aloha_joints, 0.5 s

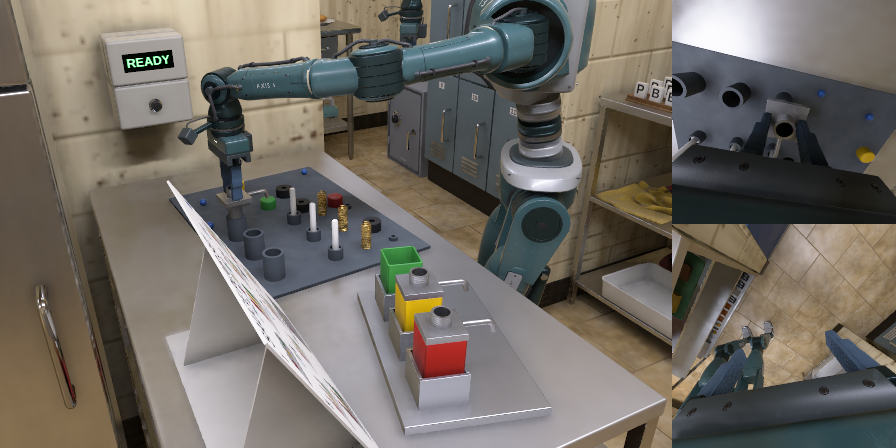R joints -4 101 5 124 99 -84 34, 332 -380 1088, 0 0 -100, 0 -100 0, 110. L joints 86 45 -96 56 92 -81 55, 579 395 996, 1 0 -100, 69 -73 1, 36. Torso joints 490. Base. Camera 102 1427 1475, 22 -87 -45, -97 -24 -2
[1.504, 0.787, -1.669, 0.986, 1.612, -1.415, 0.956, 0.33, -0.078, 1.771, 0.079, 2.166, 1.737, -1.459, 0.601, 1.00, 0.490, 0.000, 0.000, 0.000]

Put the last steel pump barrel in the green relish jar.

[1.535, 0.797, -1.658, 1.005, 1.610, -1.452, 0.965, 0.20, -0.064, 1.764, 0.069, 2.168, 1.733, -1.465, 0.601, 1.00, 0.490, 0.000, 0.000, 0.000]
